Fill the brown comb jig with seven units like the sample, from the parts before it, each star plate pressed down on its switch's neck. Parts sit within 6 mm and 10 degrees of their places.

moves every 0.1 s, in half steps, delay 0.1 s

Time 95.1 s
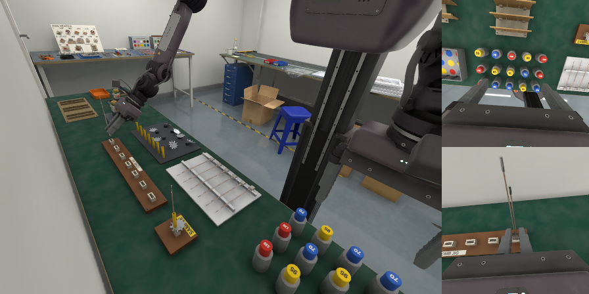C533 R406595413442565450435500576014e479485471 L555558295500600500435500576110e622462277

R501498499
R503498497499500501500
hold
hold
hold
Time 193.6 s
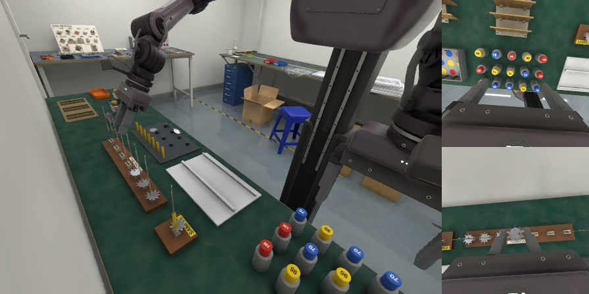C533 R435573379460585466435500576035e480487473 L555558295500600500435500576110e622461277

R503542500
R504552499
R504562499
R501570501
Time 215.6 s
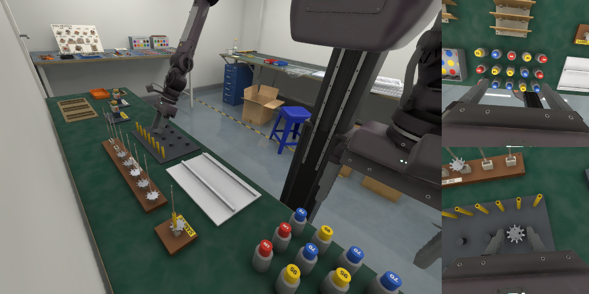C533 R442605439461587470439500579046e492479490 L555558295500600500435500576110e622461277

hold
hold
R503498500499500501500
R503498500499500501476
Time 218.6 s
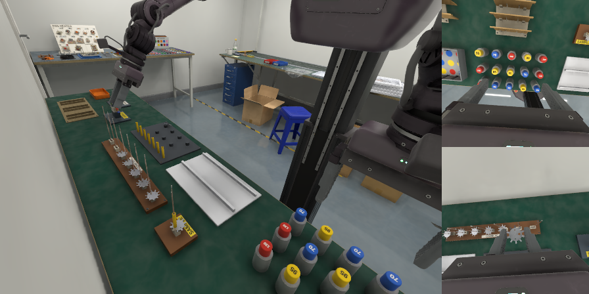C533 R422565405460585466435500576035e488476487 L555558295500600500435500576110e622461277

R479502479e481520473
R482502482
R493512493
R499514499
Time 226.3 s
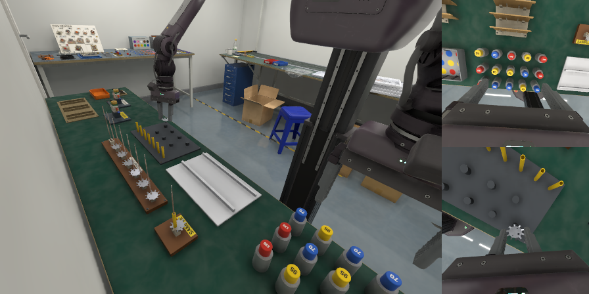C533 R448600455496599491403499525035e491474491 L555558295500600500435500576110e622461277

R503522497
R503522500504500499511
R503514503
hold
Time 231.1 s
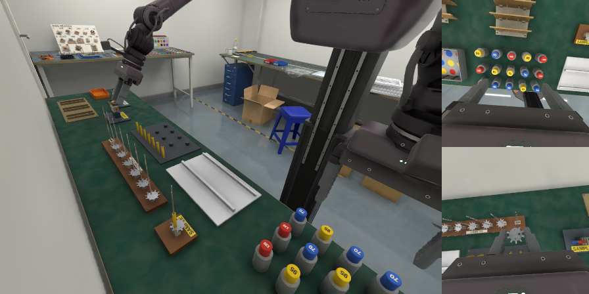C533 R416567419460585466436500577035e491471491 L555558295500600500435500576110e622461277

R490488485
R500494497499498501500
hold
hold
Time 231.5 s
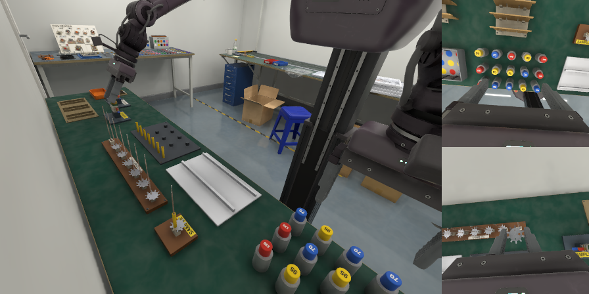C533 R413565416460585466435500576035e490475489 L555558295500600500435500576110e622461277

R490500487
R479502476
R479502476
R483504483501502501500
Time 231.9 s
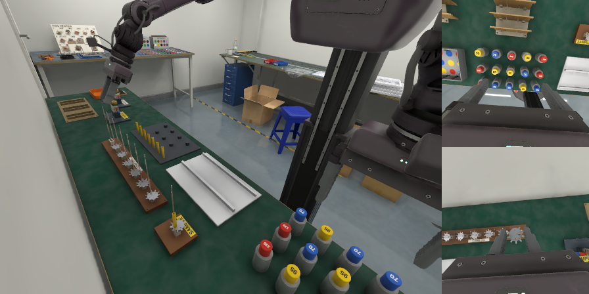C533 R410566413460585465435500576035e488478487 L555558295500600500435500576110e622461277

R493510493
R501514499
R504518501
R503520500
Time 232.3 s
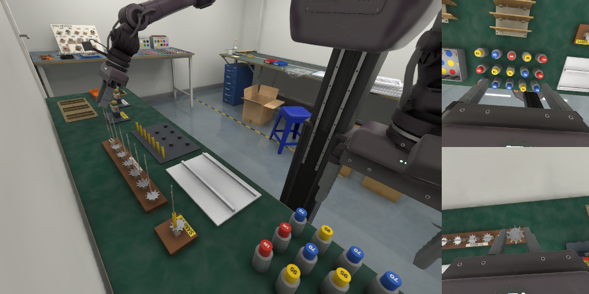C533 R408569411459585466436500577035e487482485 L555558295500600500435500576110e622461277

R500520503
R499520504
R500524503
R503530500
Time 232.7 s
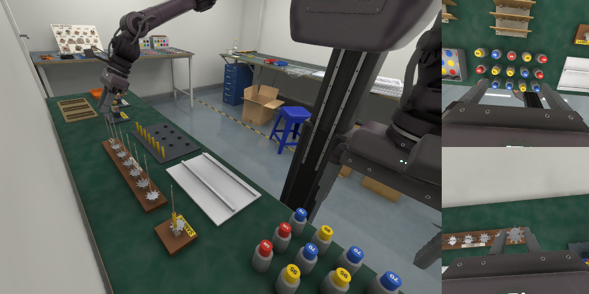C533 R407574412459585466436500577035e487485483 L555558295500600500435500576110e622461277

R504540499
R504550499
R504562499
R503568500
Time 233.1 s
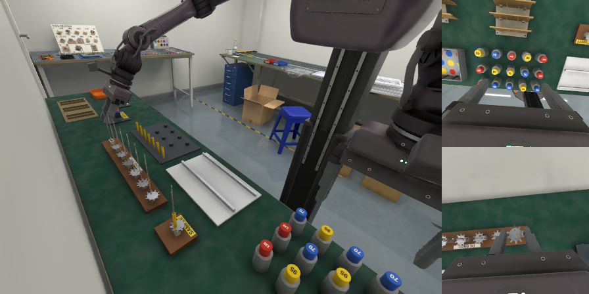C533 R407583412459585466436500577035e486490481 L555558295500600500435500576110e622461277

R503566500
R503556500
R503538500
R503524500
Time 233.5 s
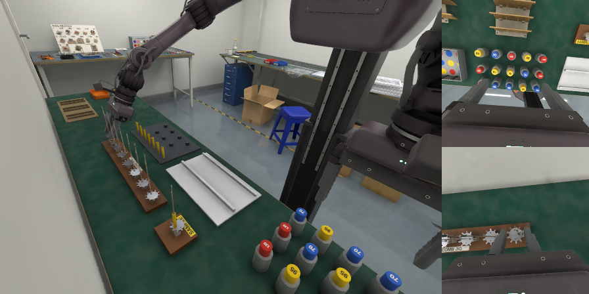C533 R407599412459585466436500577035e487498475 L555558295500600500435500576110e622461277

R501516501
R501510501500500500510
R501502501500500500509
hold
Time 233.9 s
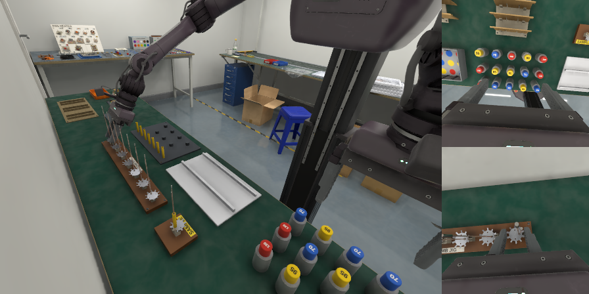C533 R407602412459585466436500577035e487501473 L556558295500600500435500576110e622461277

hold
R501498499
hold
hold
hold
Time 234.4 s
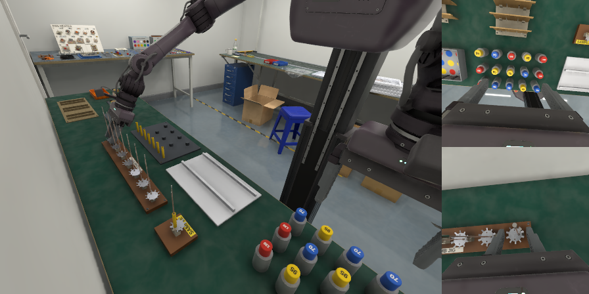C533 R407603412459585466436500577044e487501473 L555558295500600500435500576110e622461277

hold
R511488508
R524474518
R537454534499500501500
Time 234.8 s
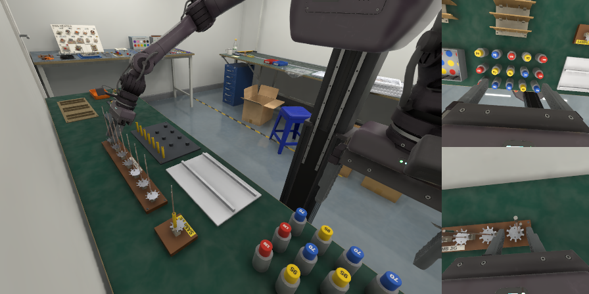C533 R408601413459585466436500577044e487500474 L555558295500600500435500576110e622461277

R547442549497500503474
R546440565494500509500
R539448575489498514500
R534476579486498517500
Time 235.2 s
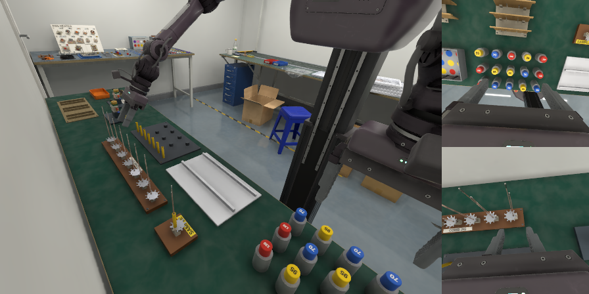C533 R416591423456583465436499577044e490485488 L555558295500600500435500576110e622461277

R532502576486498517500
R526514559490500513500
R516512538494500509500
R509506520
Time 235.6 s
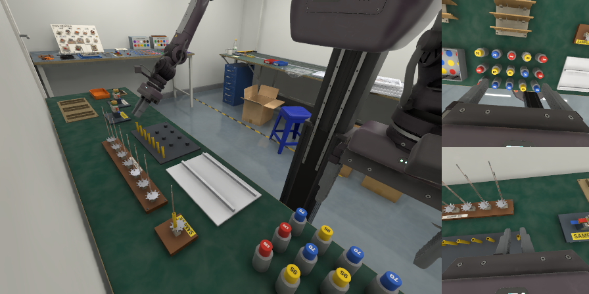C533 R423589439448574457435499576018e493474493 L555558295500600500435500576110e622461277

hold
hold
hold
R500508497
R497522494499500501500
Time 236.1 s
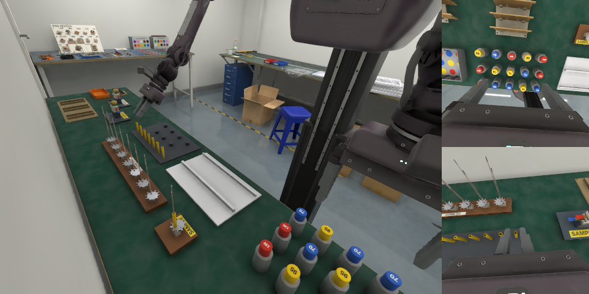C533 R424590441447573456435499576018e493474493 L555558295500600500435500576110e622461277

R493538493
R491550492499500501500
R496550493
R499540496
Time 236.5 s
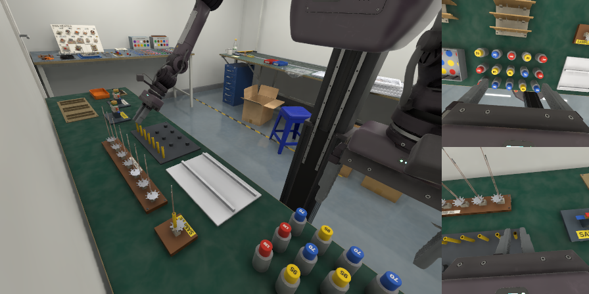C533 R422598440447572455435499576018e494484491 L555558295500600500435500576110e622461277

R501530499
R504522501
R504510501
hold
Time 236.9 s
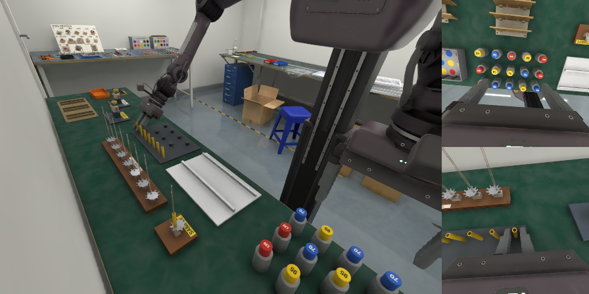C533 R421606439447572455435499576018e495492489 L555558295500600500435500576110e622461277

hold
R501498499500500500489
hold
hold
hold
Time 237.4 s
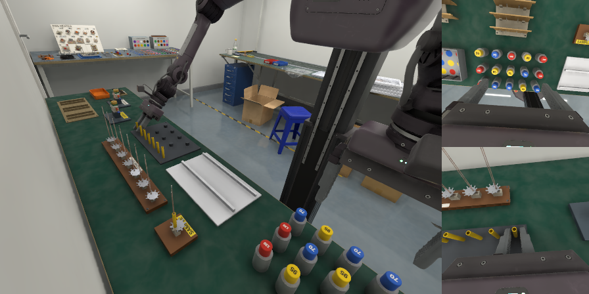C533 R421607439447572455435499576018e495492489 L555558295500600500435500576110e622461277

hold
hold
R503488500
R503476500
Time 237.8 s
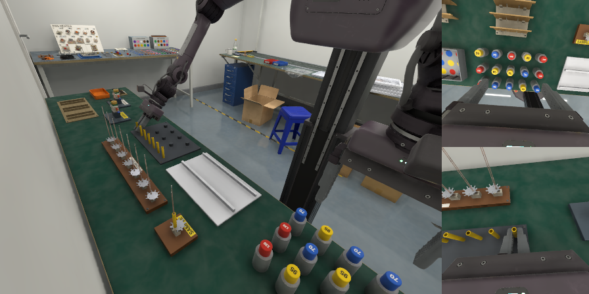C533 R421607439447572455435499576007e495492489 L555558295500600500435500576110e622461277

R503454500
R501426499
R497412489
R491410469
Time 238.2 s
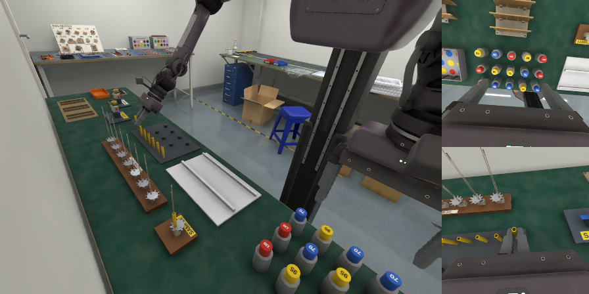C533 R421597439446572455435499576007e494483491 L555558295500600500435500576110e622461277

R486412455
R481416448
R480422446
R478426445
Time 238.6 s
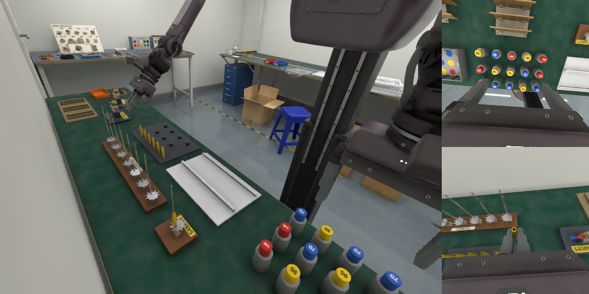C533 R419580432446572455435499576007e493469493 L555558295500600500435500576110e622461277

R483440452
R488460466
R497478480499500499500
R500490492
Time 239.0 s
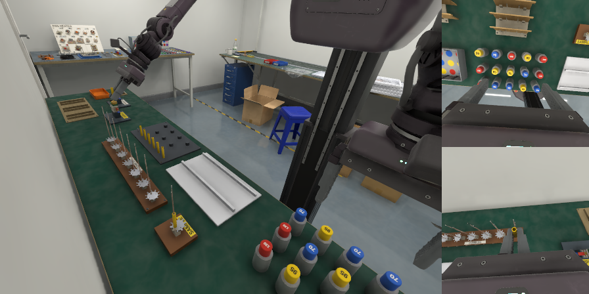C533 R414565420447572455435499576007e492466493 L555558295500600500435500576110e622461277

hold
hold
hold
R487498487
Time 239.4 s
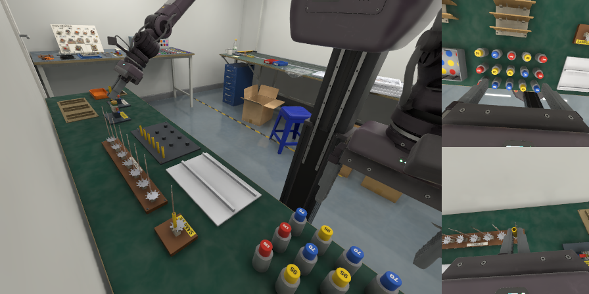C533 R413564419447572455435500576007e492466493 L555558295500600500435500576110e622461277

R470498473
R467500471
R474502478
R489508489
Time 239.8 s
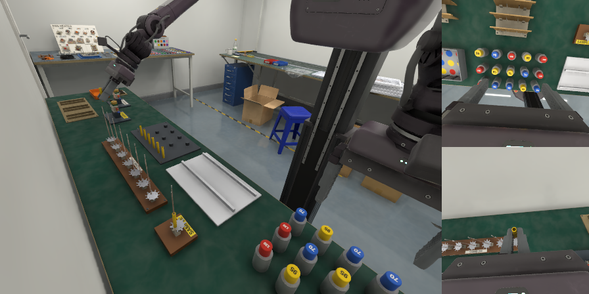C533 R407565414447572455435500576007e491474491 L555558295500600500435500576110e622461277

R500514497501500501500
R504518501
R504520501
R501520501
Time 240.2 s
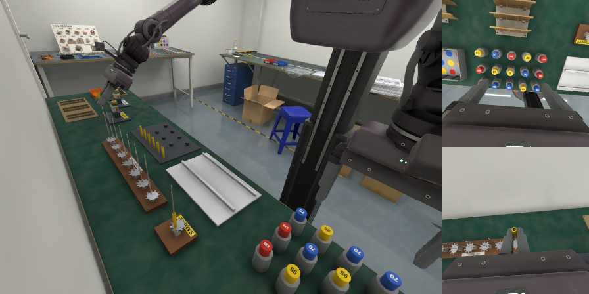C533 R406568413447572455435500576007e490479489 L555558295500600500435500576110e622461277

R499522504
R500524503
R503530503
R506540500
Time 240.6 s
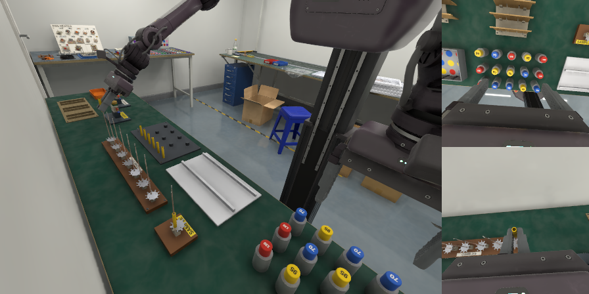C533 R405574413447572455435500576007e490483488 L555558295500600500435500576110e622461277

R504552499
R504562499
R504566499
R503564500
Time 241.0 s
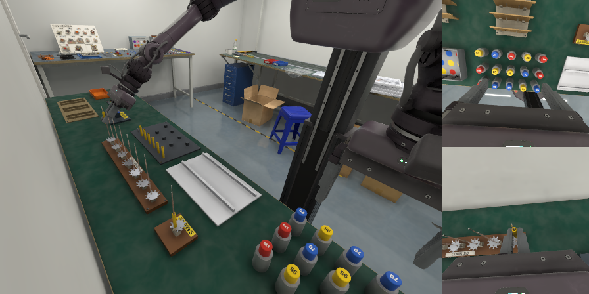C533 R406587413447572455435500576007e490491485 L555558295500600500435500576110e622461277

R503554500
R504540501
R503526500
R503518500
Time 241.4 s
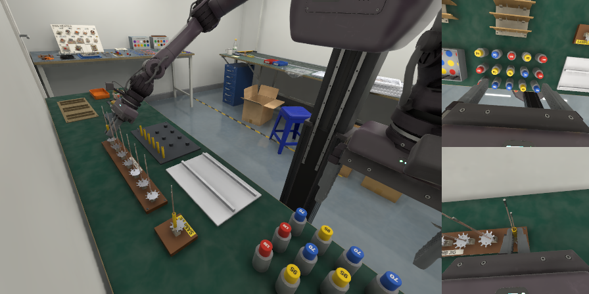C533 R405599413447572455435500576007e491500480 L555558295500600500435500576110e622461277

R504518501
R504518504
R507526507
R509534508
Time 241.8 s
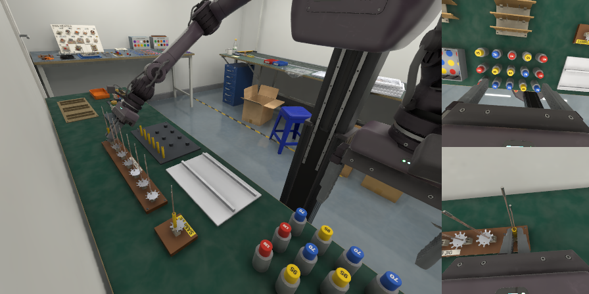C533 R406601413446571454435500576008e492503478 L556558295500600500435500576110e622461277

R510540510
R511540511
R510540510
hold
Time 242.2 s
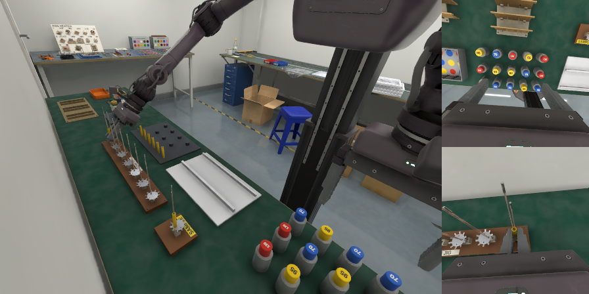C533 R406601413445569453435499576008e492504477 L556558295500600500435500576110e621461277

hold
R511544511
R511548511
hold
hold
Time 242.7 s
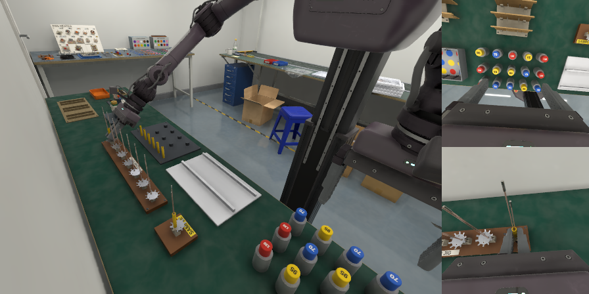C533 R406601413444568453435499576008e492505477 L556558295500600500435500576110e621461277

hold
R510536510
R507522507
R504510504
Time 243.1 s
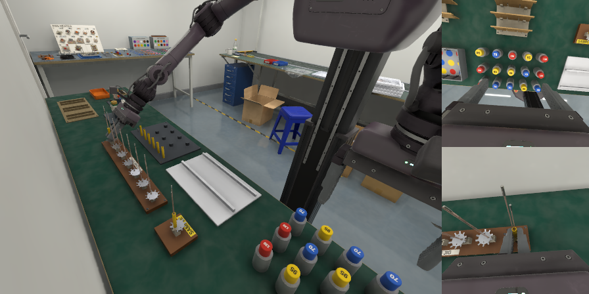C533 R406601413445569453435500576008e492505477 L556558295500600500435500576110e621461277

R504500501506500494511
R504496501
hold
hold
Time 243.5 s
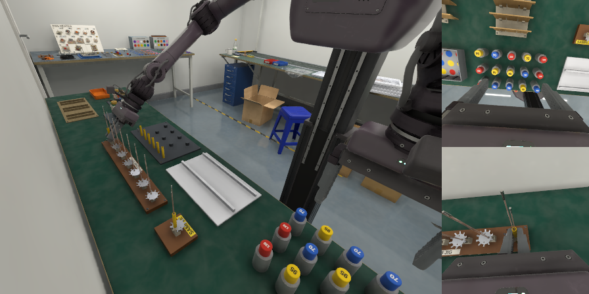C533 R406601413447572455435500576008e491503478 L555558295500600500435500576110e621461277

hold
hold
hold
R509490506
